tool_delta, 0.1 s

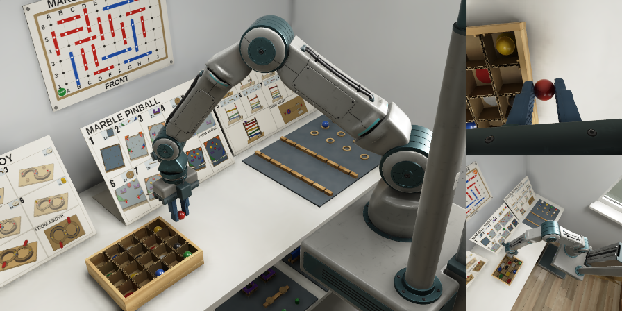R -190 893 1039, 0 100 0, 74 0 67, 23. Base. Camera 1741, -3 57 82, 100 6 0

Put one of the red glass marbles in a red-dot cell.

R499446502500500500477 B500500500
